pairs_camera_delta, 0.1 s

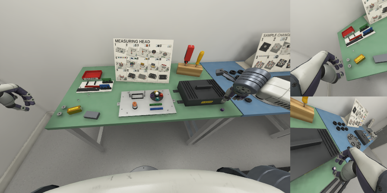R 441 18 534, 0 65 76, 80 -46 39, 26, tips 15 26 125, 24 67 125, 6 67 125, -10 40 66, -21 40 60. L -481 37 394, 0 65 76, 28 73 -63, 12, tips 15 -33 124, 24 -61 126, 6 -61 125, -10 -40 66, -22 -39 60. Base. Head -5 49. Camera 510, 0 -66 -76

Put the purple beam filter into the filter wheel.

R: position x=+27 y=+20 z=+12 rotation rx=+0.0 ry=+1.5 rz=+1.9 grip=+1 thumb thumb_x=+0 thumb_y=-1 thumb_z=-1 index index_x=+0 index_y=+0 index_z=+0 middle middle_x=+0 middle_y=+0 middle_z=+0 ring ring_x=+0 ring_y=+0 ring_z=+0 little little_x=+0 little_y=+0 little_z=+0 | L: position x=+0 y=+0 z=+0 rotation rx=-0.1 ry=+0.0 rz=+0.0 grip=+1 thumb thumb_x=+0 thumb_y=+0 thumb_z=+0 index index_x=+0 index_y=+0 index_z=-1 middle middle_x=+0 middle_y=+0 middle_z=+0 ring ring_x=+0 ring_y=+0 ring_z=+0 little little_x=+0 little_y=+0 little_z=+0
